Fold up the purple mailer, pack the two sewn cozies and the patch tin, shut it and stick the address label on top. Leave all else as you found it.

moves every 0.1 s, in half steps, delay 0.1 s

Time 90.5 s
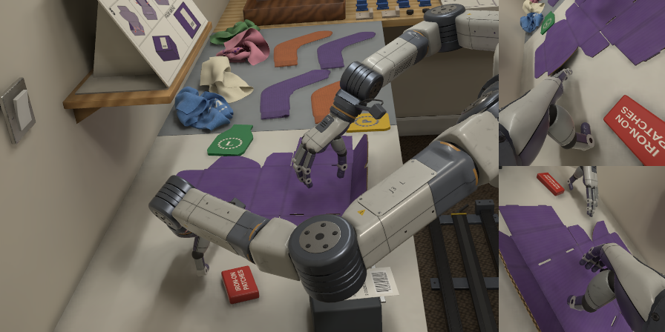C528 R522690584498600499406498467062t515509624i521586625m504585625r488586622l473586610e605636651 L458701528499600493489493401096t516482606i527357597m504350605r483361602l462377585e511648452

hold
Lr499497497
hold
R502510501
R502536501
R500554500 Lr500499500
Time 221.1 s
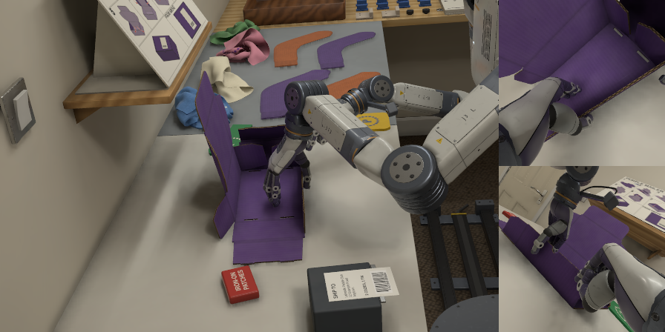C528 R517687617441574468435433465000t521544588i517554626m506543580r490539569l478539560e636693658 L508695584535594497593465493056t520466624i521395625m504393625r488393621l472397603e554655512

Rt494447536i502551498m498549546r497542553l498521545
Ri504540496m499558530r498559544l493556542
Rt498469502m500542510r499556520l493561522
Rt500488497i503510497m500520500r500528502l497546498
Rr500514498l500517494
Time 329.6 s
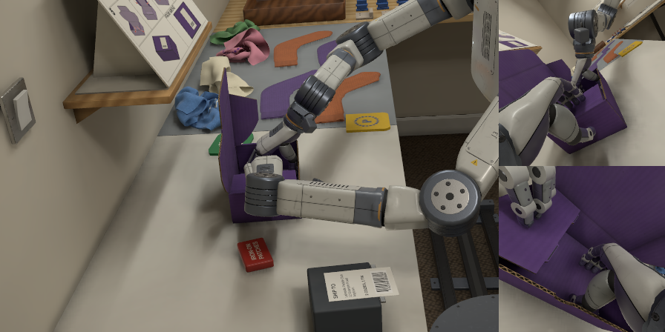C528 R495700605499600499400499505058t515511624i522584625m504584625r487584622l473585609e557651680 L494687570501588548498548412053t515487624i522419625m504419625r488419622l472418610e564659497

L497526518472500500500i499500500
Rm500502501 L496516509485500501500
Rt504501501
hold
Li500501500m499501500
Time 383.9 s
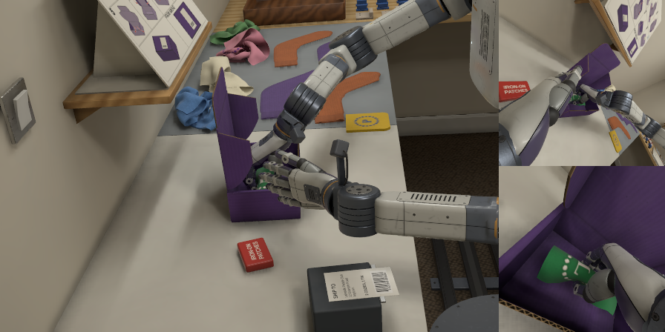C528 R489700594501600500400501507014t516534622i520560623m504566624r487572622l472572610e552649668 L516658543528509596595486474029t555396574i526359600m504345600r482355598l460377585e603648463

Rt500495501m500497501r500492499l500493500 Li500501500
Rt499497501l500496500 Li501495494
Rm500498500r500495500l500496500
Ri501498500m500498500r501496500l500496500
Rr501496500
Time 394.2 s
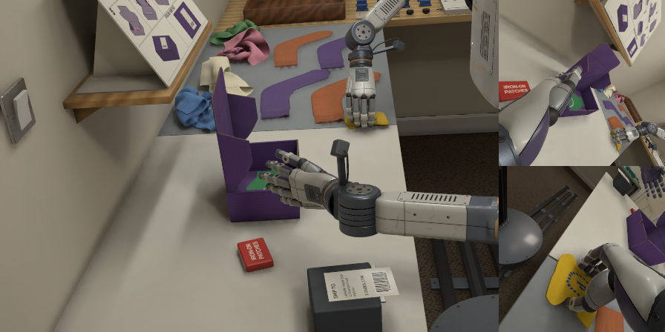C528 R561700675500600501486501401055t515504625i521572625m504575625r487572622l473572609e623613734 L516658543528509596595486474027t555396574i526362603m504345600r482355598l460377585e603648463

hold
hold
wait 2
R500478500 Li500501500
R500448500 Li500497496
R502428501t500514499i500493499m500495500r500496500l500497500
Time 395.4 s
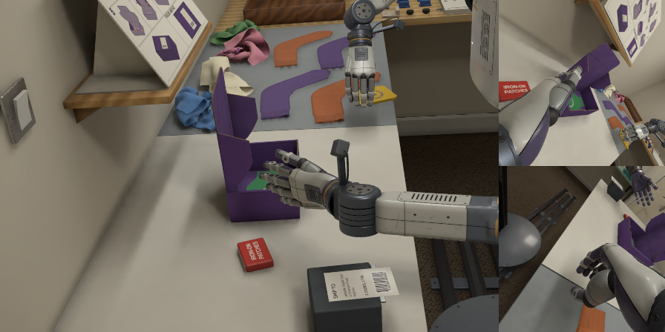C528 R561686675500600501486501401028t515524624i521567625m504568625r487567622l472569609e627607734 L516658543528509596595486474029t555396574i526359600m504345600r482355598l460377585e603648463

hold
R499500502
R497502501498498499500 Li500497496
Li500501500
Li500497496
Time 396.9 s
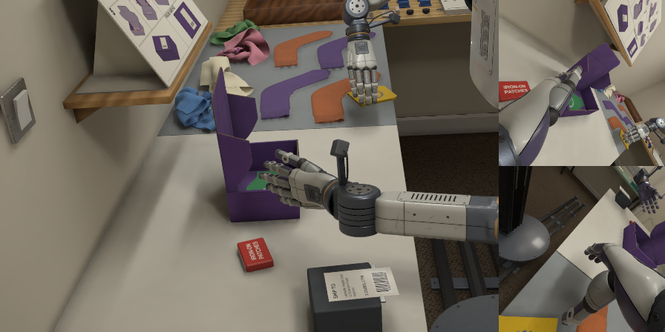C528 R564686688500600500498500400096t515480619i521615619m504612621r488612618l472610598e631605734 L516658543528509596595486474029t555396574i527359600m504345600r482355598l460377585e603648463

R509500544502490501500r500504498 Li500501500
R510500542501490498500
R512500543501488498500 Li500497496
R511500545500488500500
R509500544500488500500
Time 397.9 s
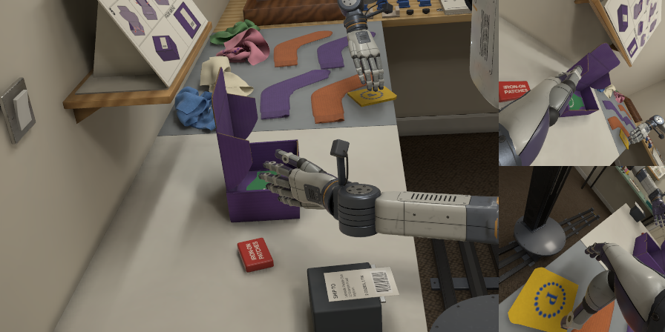C528 R569686709500600499518499402096t515478617i521616619m504616620r488617616l472612597e633603734 L516658543528509596595486474029t555396574i526359601m504345600r482355598l460377585e603648463

R510500542502490501500
R510500540500490500500
R507500526500492500500
R502500511
hold
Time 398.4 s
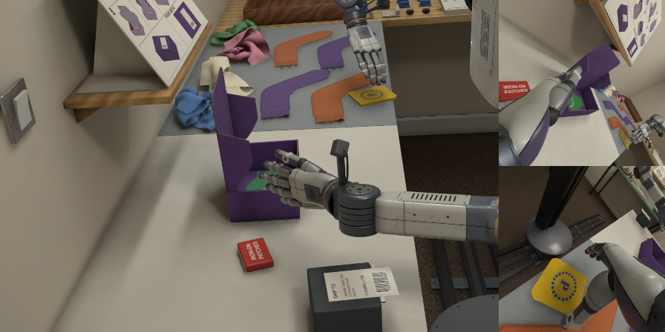C528 R571686718500600500526500403096t515478617i521616619m504616620r488617616l472612597e633603734 L516658543528509596595486474029t555396574i526359601m504345600r482355598l460377585e603648463

hold
hold
R502518501
R504538501500502500500 Li500501500
R506554502 Li500497496
R506556502500502500500
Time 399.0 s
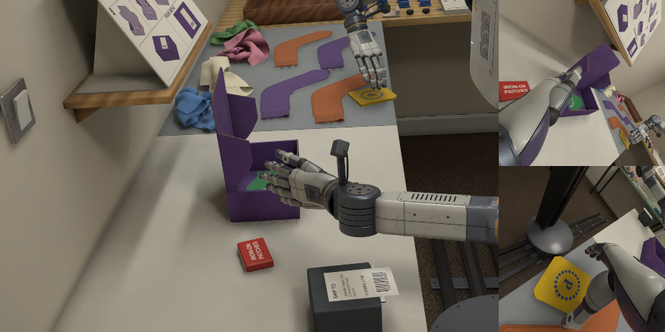C528 R571692718500600500525500403096t515478617i521616619m504616620r488617616l472612597e631605734 L516658543528509596595486474028t555396574i526361603m504345600r482355598l460377585e603648463

R504554500 Li501495494
R502544501
R500528500
Li500501500
hold
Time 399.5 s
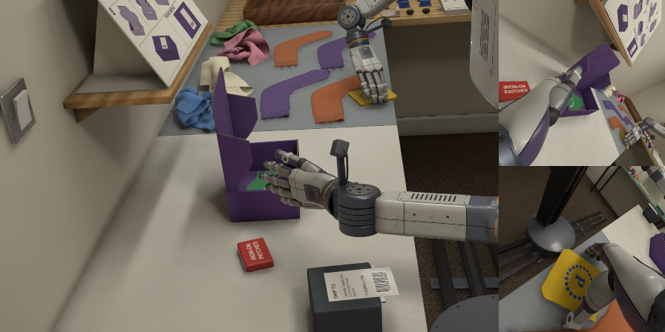C528 R572701719500600500525500403096t515478617i521616619m504616620r488617616l472612597e628608734 L516658543528509596595486474029t555396574i527359601m504345600r482355598l460377585e603648463

hold
Rt500504503i500492505m500494504r500494504l500491506 Li500495494
Rt500512506i500487507m500488506r500488506l500490507
Rt500511506i500485506m500487505r500488505l500491506
Rt500512505i500492503m500489503r500488503l499496502
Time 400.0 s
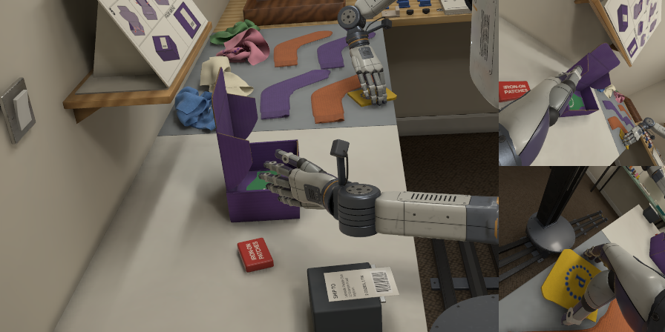C528 R572701719500600500525500403096t515484621i521607624m504610624r488609620l473603603e628608734 L516658543528509596595486474029t555396574i526360601m504345600r482355598l460377585e603648463

Rt500504502m500495501r500495501
Rt500505501i500498500m500495500r500496500 Li500501500
Rt500504501i500497501m500499500r500495500l500498501 Li501497496
Rt500509502i500494501m500497500l500497502
Rt500513503i500492501m500496501r500495500
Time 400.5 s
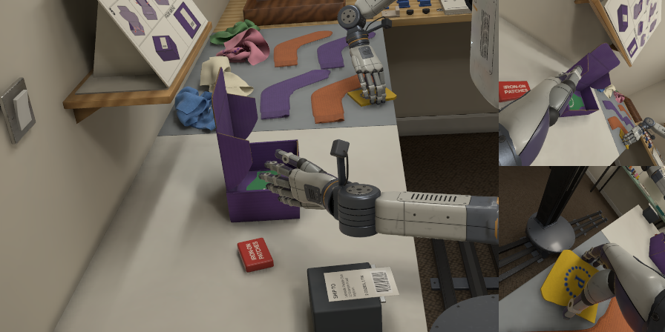C528 R572701718500600500525500403096t515490623i521602625m504603625r488599621l472599605e628607734 L516658543528509596595486474028t555396574i526361602m504345600r482355598l460377585e603648463

Ri500493501r500497500
Li500501500
Ri500497500m500497500l500499501 Li500497496
Li500497496
hold
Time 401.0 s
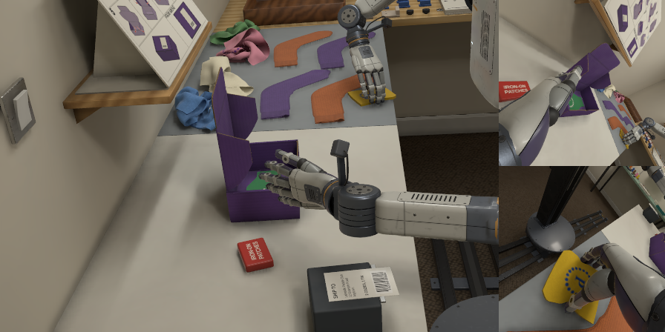C528 R572700719500600500525500403085t514498626i520595626m504600625r488596621l472596607e628607734 L516658543528509596595486474028t555396574i526361602m504345600r482355598l460377585e603648463

Rt501506501r500498500l500499500
R500504500t500503500m500498500r500497500
Rt500501500i500499500l500499501
Rt501500500
Rr500498500
Rt501500500i501500500
Rm500499501
R499500502t500500499
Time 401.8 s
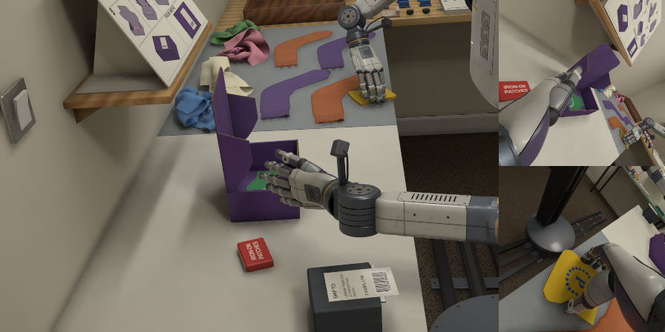C528 R572701718500600500525500403087t515496625i521596626m504599625r488594621l472594607e628607734 L516658543528509596595486474029t555396574i526360601m504345600r482355598l460377585e603648463

R499498502t500501500
R500492500
R500486500l501499500
R497476497
R492468493
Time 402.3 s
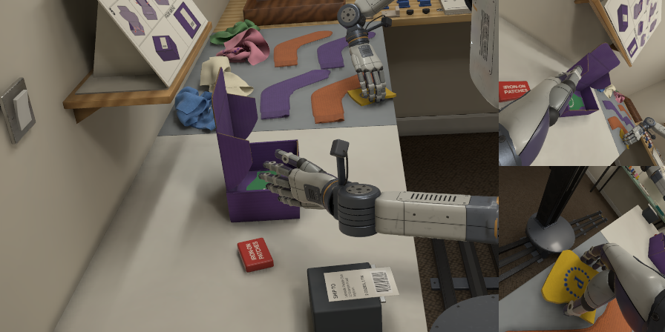C528 R572699719500600500525500403089t515494624i521596625m504599626r488593621l472593607e629606734 L516658543528509596595486474029t555396574i526360601m504345600r482355598l460377585e603648463

R486460491r500499500
R485452490
R488456491
Rt499498500i500504500m500502500r500507500l500505498
hold
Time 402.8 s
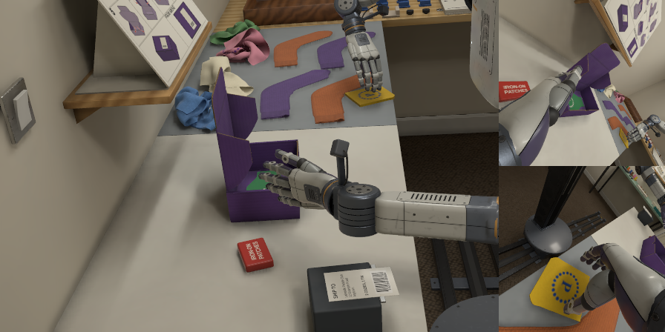C528 R569689716500600500525500403086t516496625i521596626m504598626r488592621l473593607e631604734 L516658543528509596595486474029t555396574i526360601m504345600r482355598l460377585e603648463

R500500500r500507500
Rl500502499
R499502502t500494498i500507498m500507499r500507500l499508496
R502516507500496500500t500486494i500514494m500514495r500515496l500511494
R503532514500494500500
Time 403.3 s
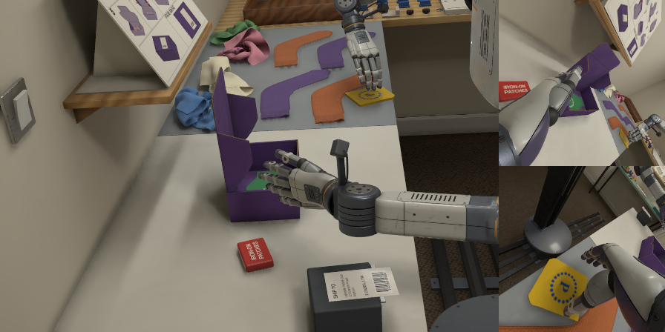C528 R569689717500600500525500403096t515488623i522606624m504606625r488606621l472605602e630605734 L516658543528509596595486474029t555396574i526359601m504345600r482355598l460377585e603648463

R503538514500494500500l500505496
R500536511500494500500l500504497
R500530506l499504497
R501526503 Li500501500
R502524501l499504497 Li500497496
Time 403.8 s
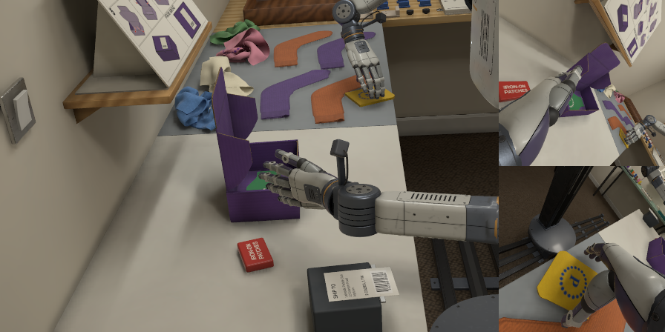C528 R569698719500600500529500404096t515480619i522614620m504614621r488615617l473609599e627608734 L516658543528509596595486474028t555396574i526360601m504345600r482355598l460377585e603648463

R500522500
R500516500
Rl500501499
hold
hold
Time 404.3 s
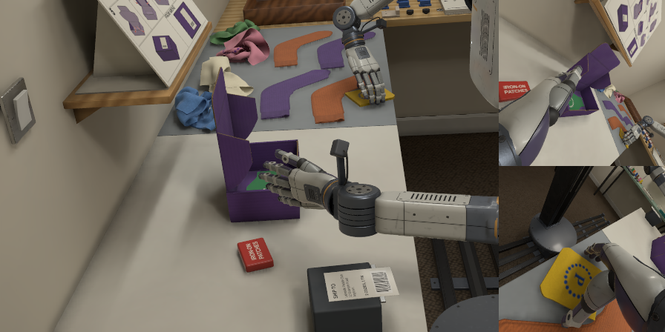C528 R570701719500600500529500404096t515479619i522614620m504614621r488615617l472611598e626609734 L516658543528509596595486474029t555396574i526359601m504345600r482355598l460377585e603648463

Rt500511505i499489505m500489504r500489504l500492505 Li500501500
Rt500505502i499498501m500499500r500494503l499497502 Li501497496
Rt500504502i500497502m500497502l499495504
Rt500503501i500498501m500498502r500497501
Rt500502501m500497502
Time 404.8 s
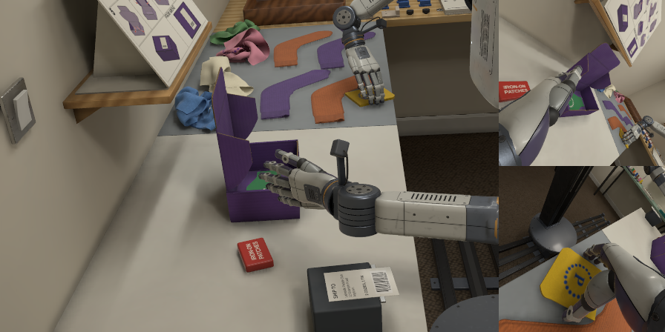C528 R570701719500600500529500404096t515486622i521609622m504610623r488608621l472602603e626609734 L516658543528509596595486474029t555396574i527359601m504345600r482355598l460377585e603648463

Rt500503501i500496502m500496502 Li500501500
Rt500503501i500497501m500495501r500498501 Li500497496
Ri500498501 Li500497496
Ri500498501
Rt500502501
Rt500503501i500500501m500499500r500498500
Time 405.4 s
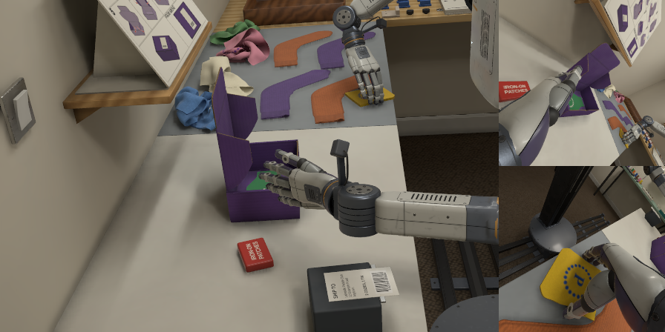C528 R570701719500600500529500404096t515489623i521605624m504605625r488604622l472602603e626609734 L516658543528509596595486474029t555396574i526360601m504345600r482355598l460377585e603648463

Rt500510503m500498501r500497500l500498501
Rt500512502i500499500m500497500
Rt500509502
Rt500505500i500501499m500499500
R500502500m500499500r500498500l500499501
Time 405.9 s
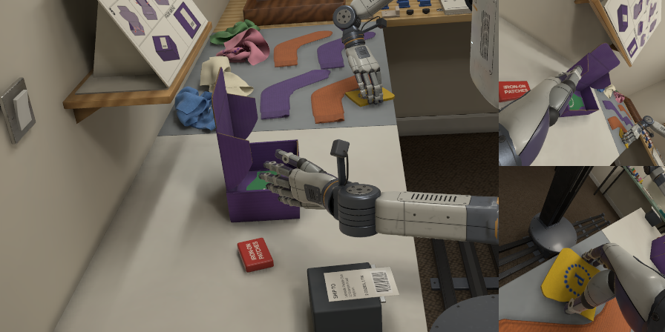C528 R570701719500600500529500404091t515497625i521602625m504603625r488601622l472600604e626609734 L516658543528509596595486474029t555396574i526360601m504345600r482355598l460377585e603648463

Rt500501500
hold
Ri500502499r500498500l501498501
hold
hold
R500502472500506500500t500502500i500503499
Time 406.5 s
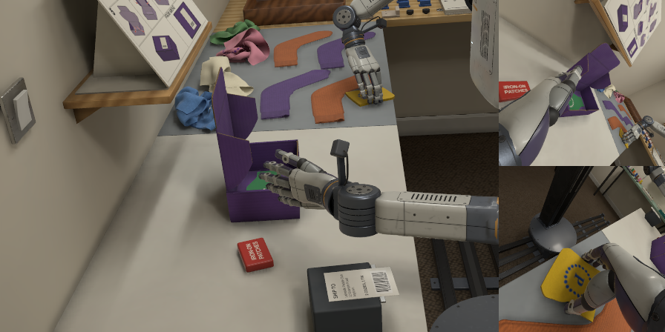C528 R570701719500600500529500404092t515496625i521602625m504603625r488599622l472598606e626609734 L516658543528509596595486474029t555396574i526360601m504345600r482355598l460377585e603648463

R498502444500512500500
R498500425500516500500
R498500425500518500500
R497500424500518500500
R497500422500518500500
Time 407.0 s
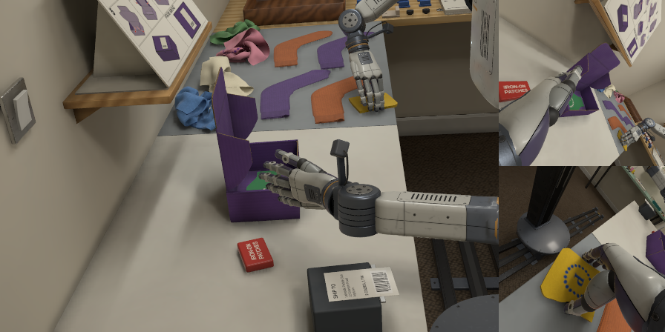C528 R569701703500600500517500401092t515495624i521603625m505602625r488599622l473598606e628608734 L516658543528509596595486474029t555396574i526359601m504345600r482355598l460377585e603648463

R495500417500518500500
R493500410500518500500
R490500407500518500500
R489502404499518502500
R490502402499516502500
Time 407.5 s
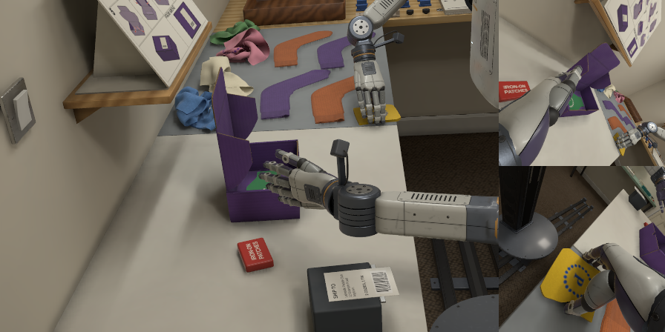C528 R568701683500600501503501400092t515495624i521603625m505602625r488599622l473598606e626609734 L516658543528509596595486474029t555396574i526359601m504345600r482355598l460377585e603648463

R490502402498516499500
R489500404498516499500
R487500403500516500500 Li500501500
R488500401500514500500e452544492 Li500497496
R488500401500510500500e440546488
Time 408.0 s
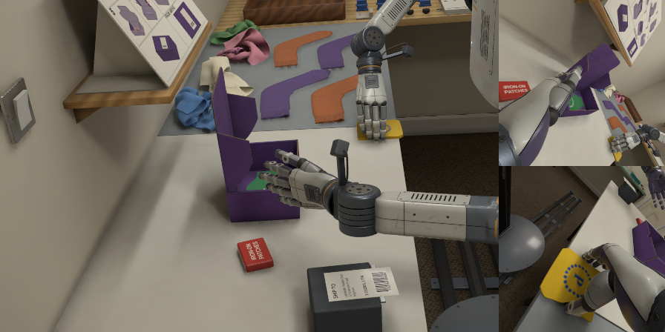C528 R565701657500600500488500401093t515495624i521603625m505602625r488599622l473598606e617619734 L516658543528509596595486474028t555396574i526361603m504345600r482355598l460377585e603648463

R488500401
R489502404
R490502402 Li501497496
R489500404 Li500501500
R488500401 Li501497496
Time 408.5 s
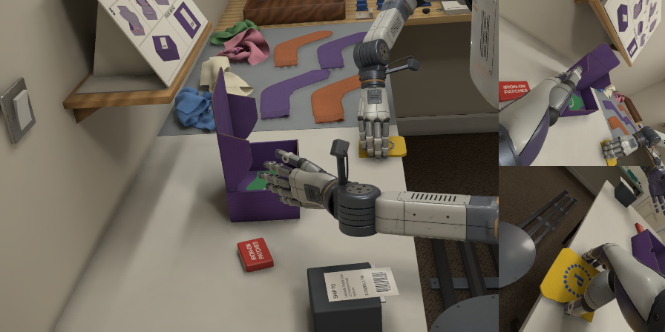C528 R563701635500600500486500401093t515495624i521603625m505602625r488599622l473598606e603630729 L516658543528509596595486474029t555396574i526359601m504345600r482355598l460377585e603648463

R489502404
R493502410
R498500420
R503500435 Li500501500
R507502447 Li500497496
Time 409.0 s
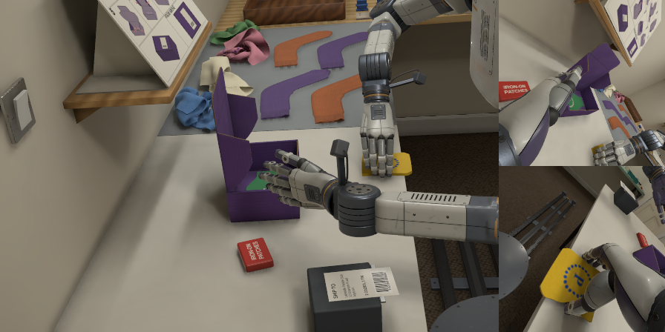C528 R561701611500600500486501401093t515495624i521604625m504602625r488599622l473598606e584647714 L516658543528509596595486474028t555396574i527360601m504345600r482355598l460377585e603648463

R510502457
R510502461
R510502461
R510502463
R507502477 Li500501500
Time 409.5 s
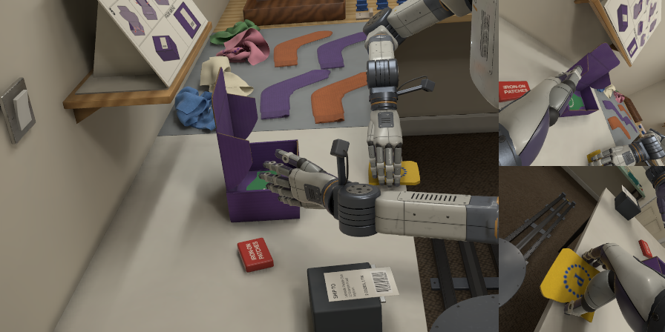C528 R563701602500600500486500401093t515495624i521604625m504602625r488599622l473598606e580652708 L516658543528509596595486474029t555396574i526359600m504345600r482355598l460377585e603648463

Li500497496
hold
hold
Rt500501500r500501500l500501499
Rt500495498i500505498m500504499r500506499l499506497 Li500501500
Rt500488496i500508496m500509497r500512497l500508495 Li501497497
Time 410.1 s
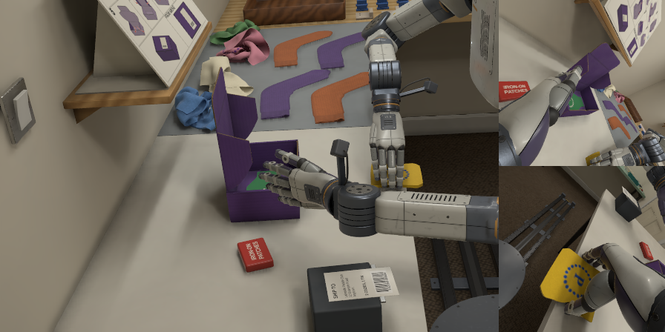C528 R564701600500600500486500401093t515495624i521604625m504602625r488599622l473598606e579654705 L516658543528509596595486474029t555396574i526359600m504345600r482355598l460377585e603648463

Rt500487496i501510495m500510497r500513496l499513492 Li500501500
R500500500t500489496i501510495l500508494 Li501496495
Rt501496498i501508496l499507495
Rr500501500
Ri500504498
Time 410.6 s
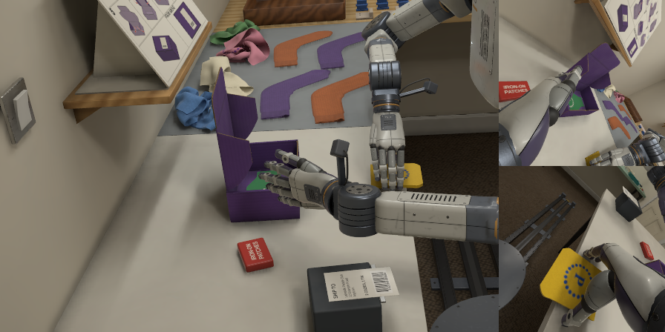C528 R564701600500600500486500401096t515480619i521611622m504613622r488613618l473607600e579654705 L516658543528509596595486474028t555396574i526360602m504345600r482355598l460377585e603648463

hold
Li500497496
R500494500i500503498l499504497
R500482500
R503470503496500500500
R510462508489500502500e514478526
R512468509486500503500e519478529
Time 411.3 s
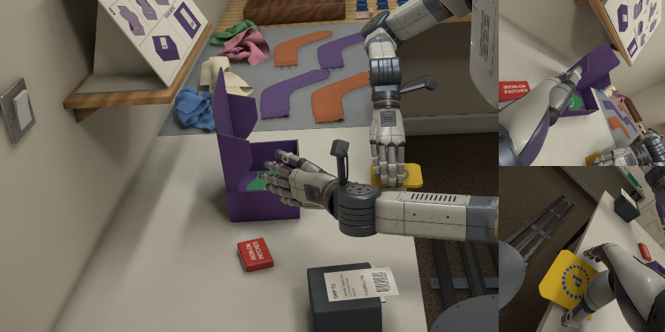C528 R564697600500600498486499401096t516481619i521611622m504613622r488613618l472610599e579652707 L516658543528509596595486474029t555396574i526360601m504345600r482355598l460377585e603648463

R506482507
hold
hold
hold
R507500509487500501500t500504503i500491503m500494503r500494503l500491506
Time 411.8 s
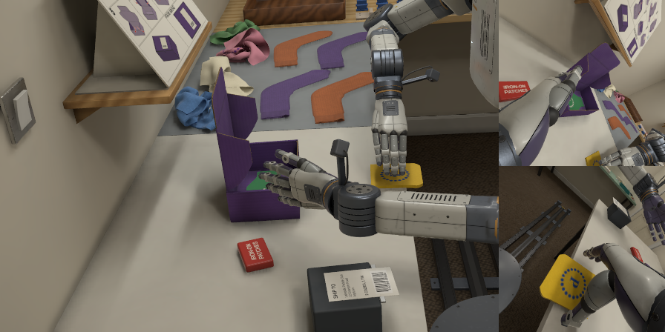C528 R565694601499600493486493401096t516481619i521611622m504613622r488613618l472610598e581650710 L516658543528509596595486474029t555396574i526360601m504345600r482355598l460377585e603648463

R512500519476500502500t499511505i500483503m500488503r500488504l500486508
R515500527471500504500t500511505m500488503r500488503
R516498525470500506500t500511503i500490500m500489501r500490501l500492504
R516498525471500504500t500509501i500491499m500487500r500488500l500499501
R515500523469500503500i500488500m500488500r500488500l500492503
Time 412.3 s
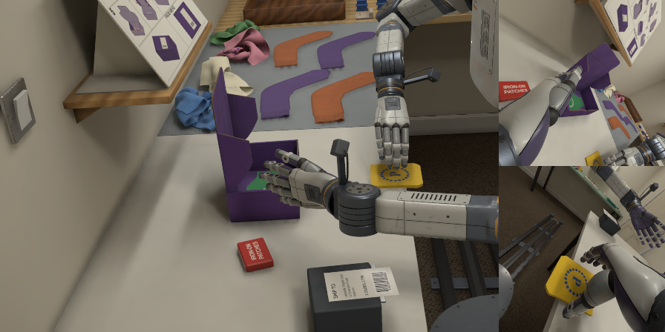C528 R569693605496596473487473405087t515493625i521593625m504599625r488599621l472596607e595644721 L516658543528509596595486474029t555396574i526360601m504345600r482355598l460377585e603648463

R513500522471500504500t500511500i500488500m500488500r500488500l501490502
R513502522473500505500t500512500i500495500m500488500r500488500l500488502e535468526
R511500521475500503500t500512500i500496500m500494500r500494500l500498500e540484519
R508502518478500502500t500511500m500495500r500495500
R508502518478500502500t500505500i500495500r500497500l500499499
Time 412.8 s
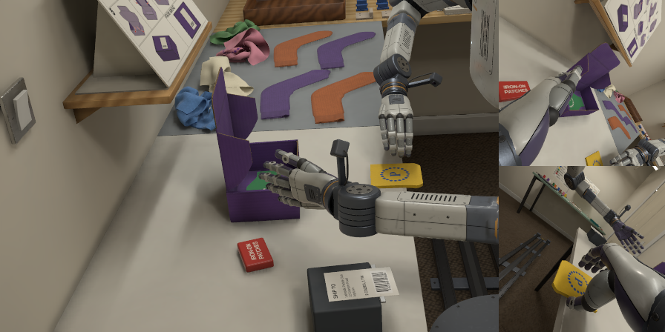C528 R571693610494588453488453413058t515508625i521580625m504582625r488583621l473583610e603638726 L516658543528509596595486474029t555396574i526360601m504345600r482355598l460377585e603648463

R512502519475500503500t500502500i500499500m500497500l500499499
R515504523471500504500t500508499i500495500m500497500l500497499e575528498
R512512519470500506500t501523496i500490498m500494499l500499500e567534491
R508522514473500505500t500501500i500502500m499500500e560544482
R504530506482500504500e547548477
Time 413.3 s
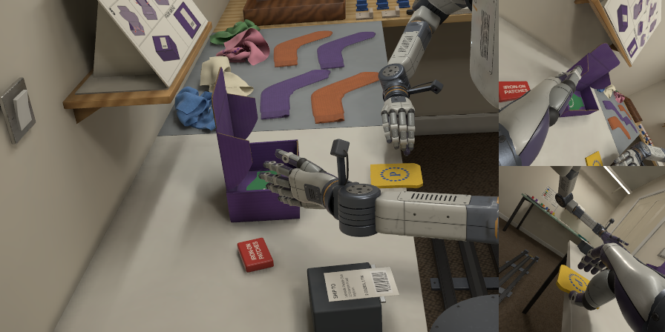C528 R574693614491576435489435425040t515521624i521573625m504577625r488580622l473582609e619644727 L516658543528509596595486474029t555396574i526359601m504345600r482355598l460377585e603648463

R503534503489500502500m500503501e537546475
R502536501493500502500e531542475
R501534498493500502500e527540474 Li500501500
R501522498e517526483 Li500497496
R500510500
